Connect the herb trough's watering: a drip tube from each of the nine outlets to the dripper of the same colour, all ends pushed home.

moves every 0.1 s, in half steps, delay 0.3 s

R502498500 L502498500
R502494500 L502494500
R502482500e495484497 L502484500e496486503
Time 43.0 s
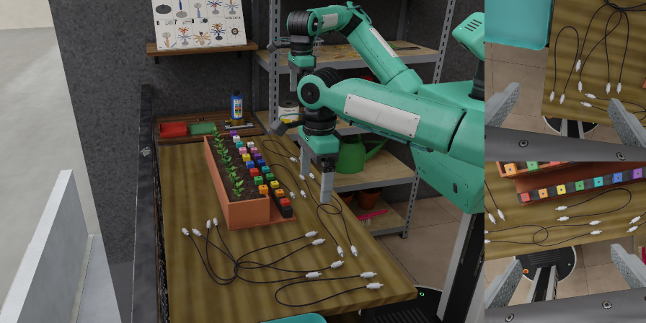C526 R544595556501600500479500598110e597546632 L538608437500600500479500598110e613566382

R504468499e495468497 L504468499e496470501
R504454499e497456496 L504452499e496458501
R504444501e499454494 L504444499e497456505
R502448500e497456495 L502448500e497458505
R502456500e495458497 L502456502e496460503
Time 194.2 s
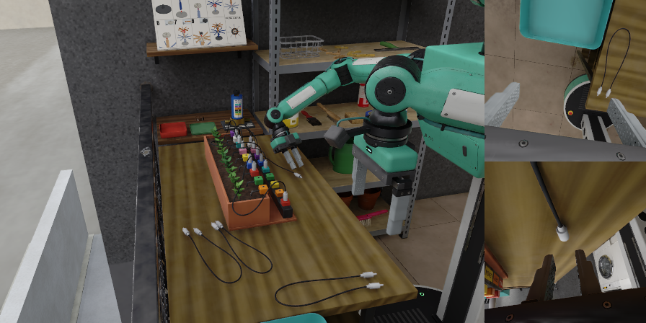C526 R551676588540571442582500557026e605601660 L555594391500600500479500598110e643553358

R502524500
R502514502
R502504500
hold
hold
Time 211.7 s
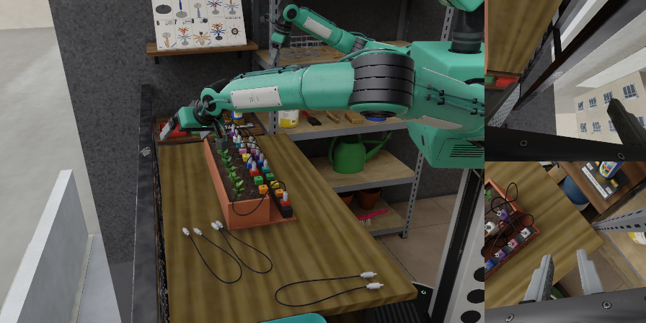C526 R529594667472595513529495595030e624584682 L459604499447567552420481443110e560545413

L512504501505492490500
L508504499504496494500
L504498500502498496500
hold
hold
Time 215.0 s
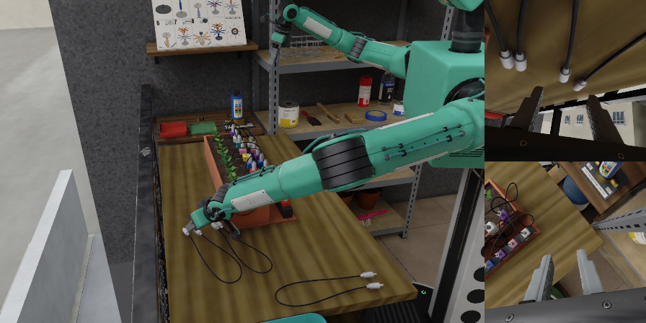C526 R529594667472595513529495595030e624584682 L462676499453571553425500434054e550586420

hold
L502498500
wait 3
L502508504500502502471
L503520510
L505530508498502500500
L504530502
L502522500
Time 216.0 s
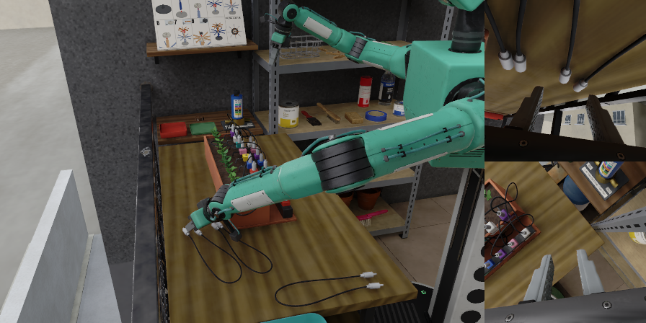C526 R529594667472595513529495595030e624584682 L462678500454571554424500435054e549587421

L502514498
hold
hold
hold
L504498500502500500475
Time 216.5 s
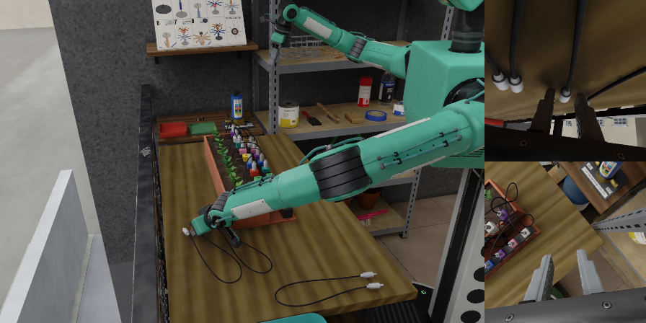C526 R529594667472595513529495595030e624584682 L462684501454571553424499435025e549592423

hold
L504498498500500500500
hold
L502498500
hold
hold
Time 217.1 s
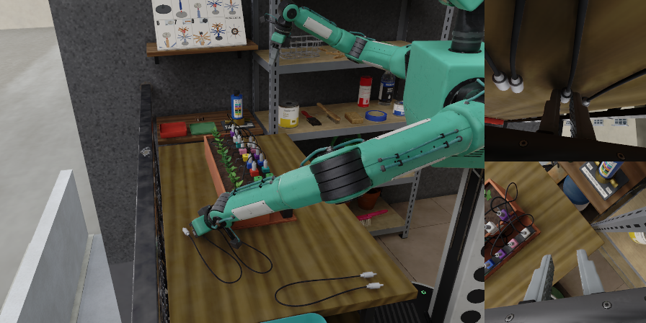C526 R529594667472595513529495595030e624584682 L462684501454571554424500435012e549593422

hold
L511478489498506498500
L523454480494512496500
L536424467492520495500
L547408460487528491500
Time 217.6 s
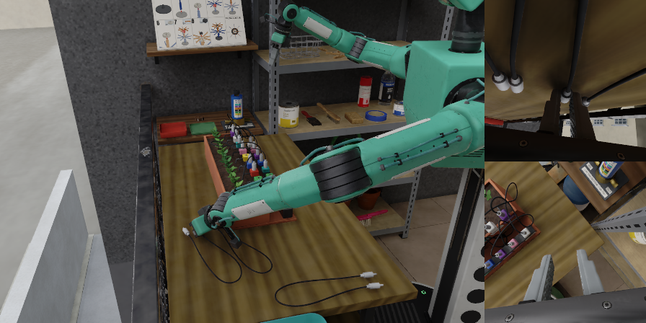C526 R529594667472595513529495595030e624584682 L463684501454571554424500435012e549593423

L551400454485532489500e524442450
L549400454483532489500
L551400454483532491500
L551402454481532491500
L551400452481534491500
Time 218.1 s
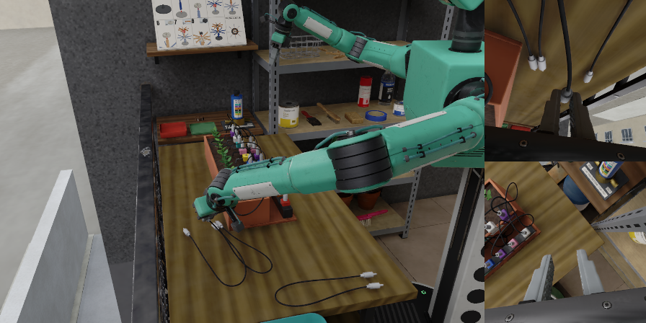C526 R529593667472595513529495595030e624584682 L472663492471579553412499453012e555580411

L550398450481534493500e524448478
L550400448482532495500e527446480
L548400450480532496500e527448484
L548398450480532498500e525450486
L548398450480534498500e527452488
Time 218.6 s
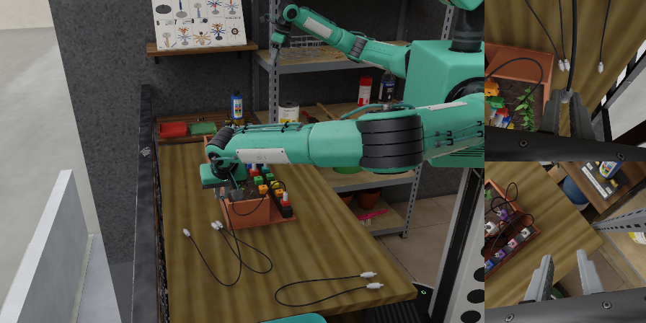C526 R529594667472595513529495595030e624584682 L485637479490589545402499481012e563565401

L548398448482534499500e527454488
L546400448480532500500
L546398448480532502500
L546400448480532504500
L546400448480532504500e531460492
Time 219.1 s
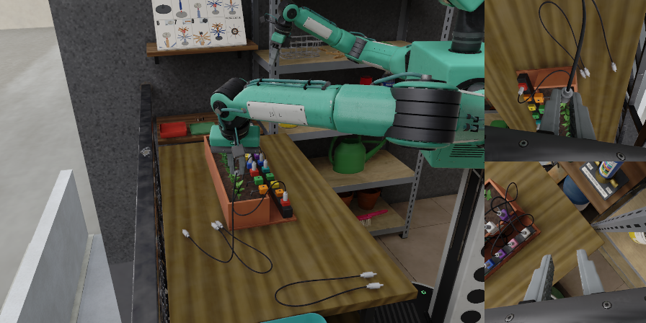C526 R529594667472595513529495595030e624584682 L497611466502595530400499510012e571552395

L546396448480534506500e532458494
L547396454482534505500e532462494
L547404464483532507500e530466496
L548434502483532509500
L547472543483532509500
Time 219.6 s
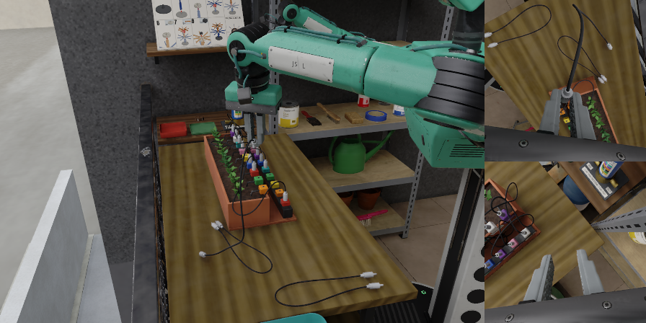C526 R529594667472595513529495595030e624584682 L508585453504599512408499538012e581542391

L536514575483532509500
L523544591485532511500
L513560595485532513500e457484547
L511562593487532513500e456482554
L511562591489532515500e454486558
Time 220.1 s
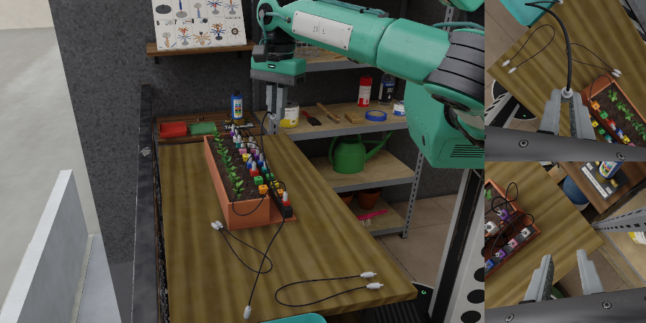C526 R529593667472595513529495595030e624584682 L519577461496600496422500563012e584535393

L511564593489532515500e451494562
L511562593489532517500e449496570
L509562594491532517500e449498574
L509562594493532517500e450500578
L509560594493532517500e452502584
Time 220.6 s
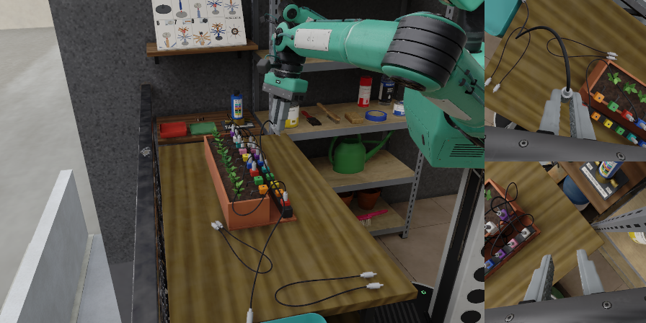C526 R529594667472595513529495595030e624584682 L521594486481597487444501583012e573531407

L509562594493532519500e455508588
L509562594496532520500e457514590
L509564594498532520500e459518591
L509566592497532518500e461524593
L509570588497532518500e463532593
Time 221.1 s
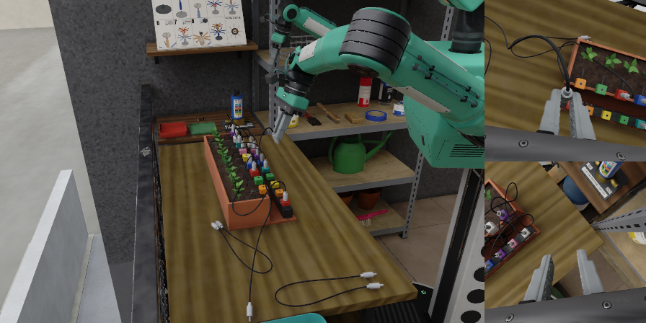C526 R529594667472595513529495595030e624584682 L523611512462592488470501595012e560531428

L508576584500532520500e467540589
L508584574502532520500e468552579
L505592564502530520500e469562573
L504600552502530520500e471572562
L503602542503530518500e476578552
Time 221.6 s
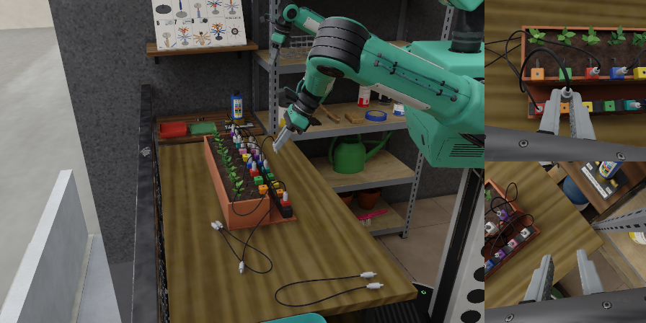C526 R529594667473595513529495595030e624584682 L525631536445583499499500600012e550538452

L502592532503526516500e481572540
L502576524503520512500e486564531
L501554514503514508500
L503532508502508506500
L502512502
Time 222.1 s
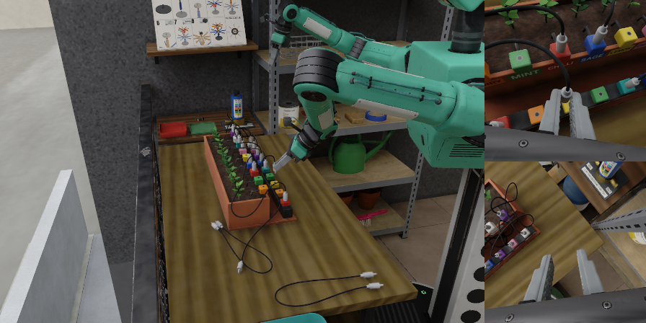C526 R529594667473595513529495595030e624584682 L526656549435574516524500597012e544555468

hold
hold
hold
hold
hold
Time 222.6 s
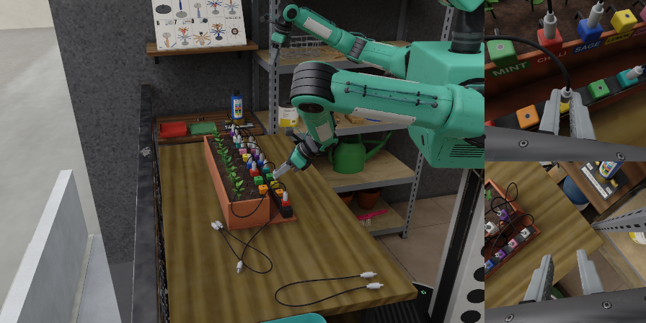C526 R529594667472595513529495595030e623584682 L526662551433571520529500596012e542563470

L500498496
hold
hold
hold
hold
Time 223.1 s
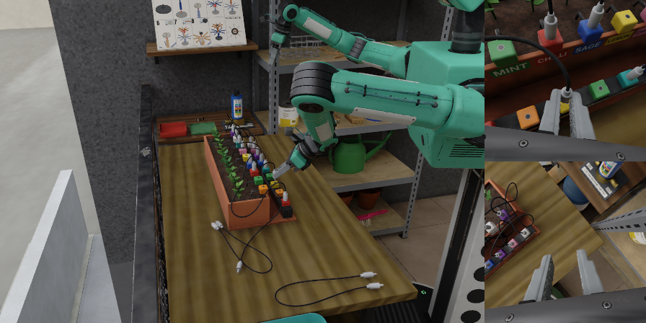C526 R529594667472595513529495595030e623584682 L526662551433571520529500596012e542563470

hold
hold
hold
hold
hold
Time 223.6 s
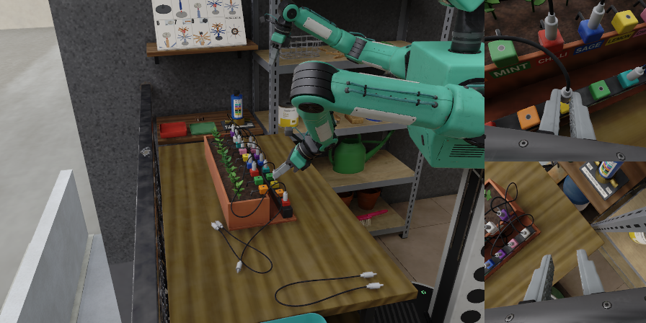C526 R529594667472595513529495595030e623584682 L526662550433571520529500596012e542563470

hold
L502502502
L502506506
L503508508
L500506506
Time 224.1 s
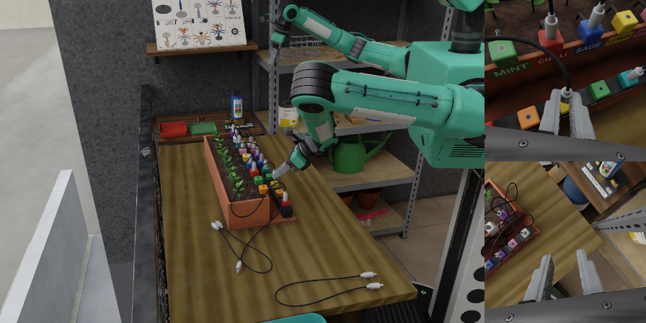C526 R529594667472595513529495595030e623584682 L526662550433571520529500596012e542563470

L502506502
L502508498
L502512498
L502514498e496526494
L504516498e493534486
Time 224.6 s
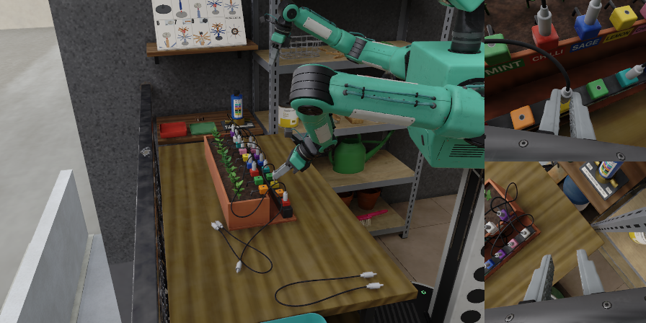C526 R529594667472595513529495595030e623584682 L526664552433572520529500596012e542565472

L502524496e495542488
L502530496
L502538494
L502532494
L502528494
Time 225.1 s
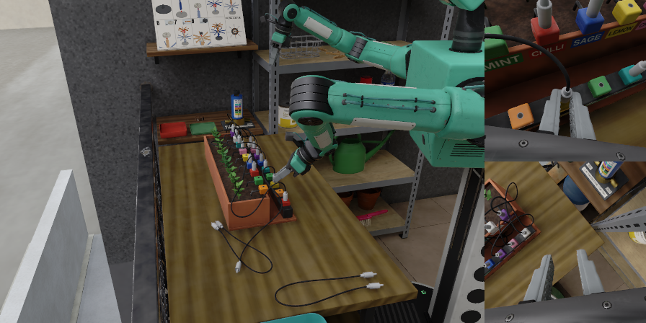C526 R529594667472595513529495595030e624584682 L526667552432570521529500596012e541571470

L500514496
L500498498
L500494498
Le500490502
hold
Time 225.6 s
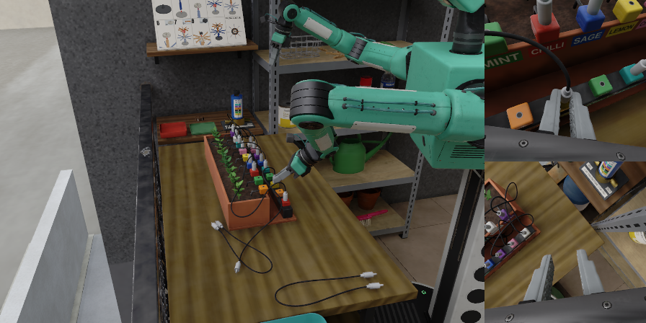C526 R529594667472595513529495595030e623585682 L526668552431570521529500596012e541573470

hold
hold
L502494498500500502518
L502496498
hold
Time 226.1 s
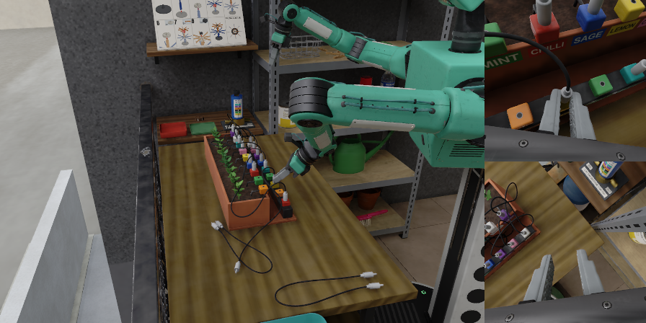C526 R529594667472595513529495595030e624584682 L526668552433572520529500596012e541571470

hold
hold
hold
hold
L502500498
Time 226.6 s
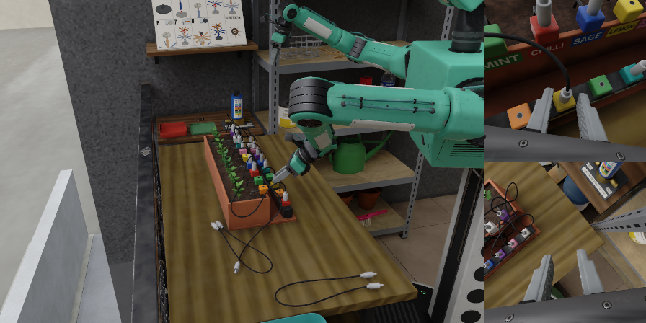C526 R529594667472595513529495595030e624584682 L526667552433571520529500596030e541571470

hold
hold
hold
L514484495496504496510
L527464490491510493500
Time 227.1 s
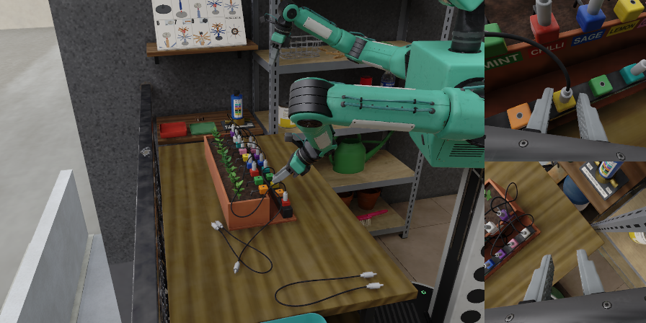C526 R529594667472595513529495595030e624584682 L526668552433571520529500596030e541572470

L531430484483516489500e511418485
L526406478477522486500e520390478
L514390475475524484500e532376473
L504390472473526484500
L491394461473526484500
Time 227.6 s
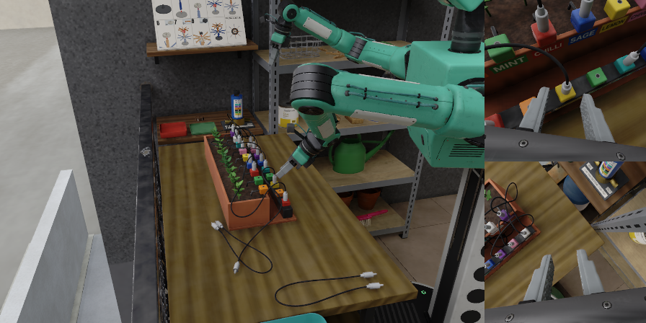C526 R529594667473595513529495595030e624584682 L530658550439577519537507593040e542563468

L480402447473526482500
L468434422473524482500
L460468401473524482500e522476422
L453490389473524484500e514498423
L452496391473526484500e511506429
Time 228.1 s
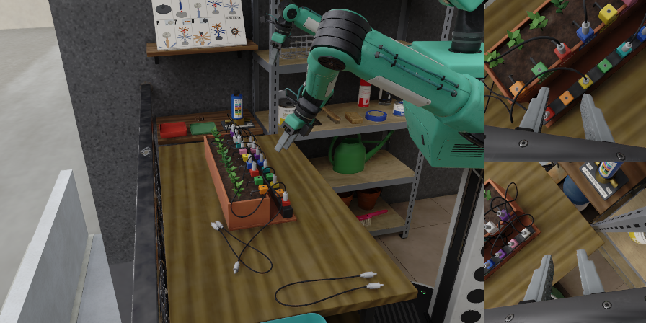C526 R529594667472595513529495595030e623584682 L528632540455588511559521578040e552535456

L451500389473526484500e509512437
L451500389473526484500e505530433
L453500389473526484500e501542434
L453500387473526484500e502540444
L451500387473524484500e502544448
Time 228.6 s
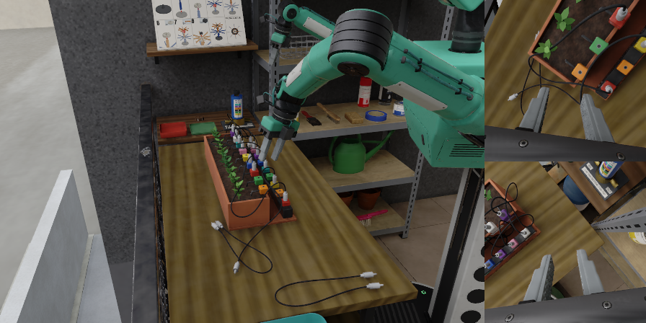C526 R529594667472595513529495595030e624584682 L516630512470595497578527556040e556533436

L451502387471524484500
L452512391471526484500e498542468
L456526397473526486500e492548477
L466558416473526486500e482556495
L477586440471526484500e471570512
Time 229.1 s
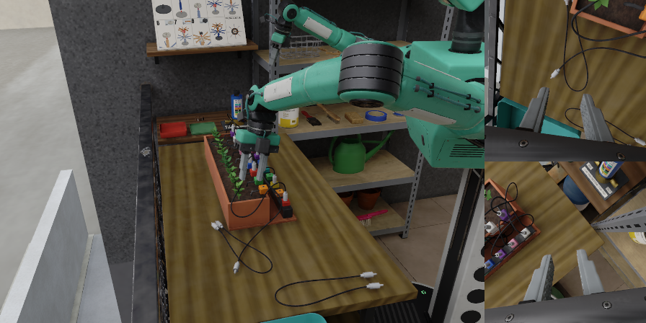C526 R529594667472595513529495595030e624584682 L502630483482596478592524530040e558543420

L487606459471526484500
L490610469473524486500e464584533
L492610471473524486500e467584539
L492604473475524486500e473588536
L494588476479520488500e480584530
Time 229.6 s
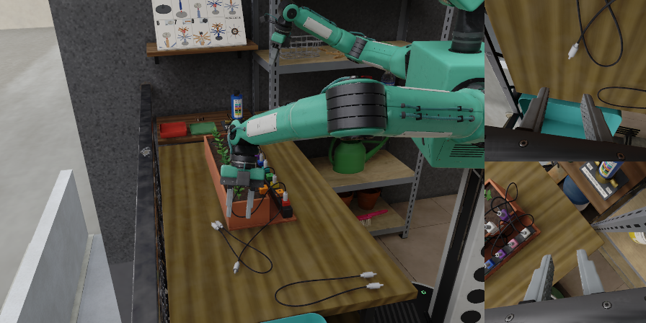C526 R529594667472595513529495595030e624584682 L495650465489590458599514503040e553558419

L494568480483516491500
L497546486488512495500
L499526492494508496500
L502512496
hold
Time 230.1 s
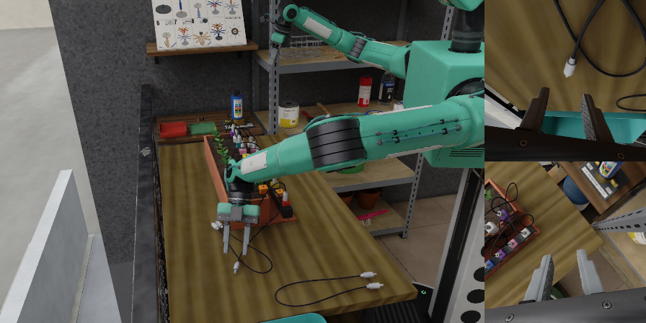C526 R529594667472595513529495595030e624584682 L493674460490582443599501484040e547578426

hold
hold
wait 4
L504510504500500500485
L507522508
L504532506
